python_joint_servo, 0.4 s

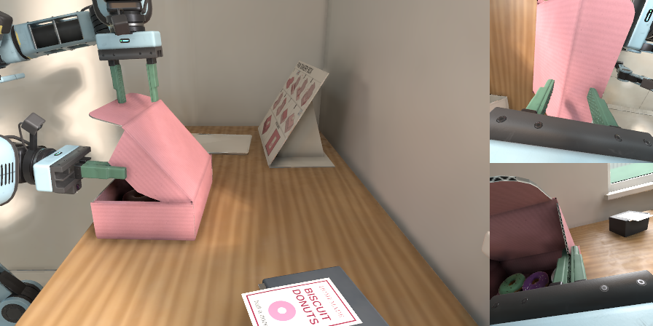R joints 101 37 -111 132 -23 -102 104, 507 -140 134, 100 -3 -7, -3 -100 1, 2. L joints 127 9 -81 81 96 -100 -21, 514 -5 243, 5 -1 -100, -100 7 -5, 56. Torso joints 409. Base. Camera 714 -726 368, 2 94 -35, 100 -2 0
right.servo_j([1.754, 0.641, -1.939, 2.302, -0.409, -1.775, 1.810])
right.gripper.move(0.002)
left.servo_j([2.210, 0.163, -1.419, 1.417, 1.672, -1.747, -0.370])
left.gripper.move(0.056)
torso.move(0.409)
base.move(0.000, 0.000, 0.000)

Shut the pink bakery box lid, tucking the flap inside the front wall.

right.servo_j([1.755, 0.645, -1.929, 2.308, -0.387, -1.768, 1.814])
right.gripper.move(0.000)
left.servo_j([2.150, 0.184, -1.500, 1.471, 1.557, -1.628, -0.349])
left.gripper.move(0.049)
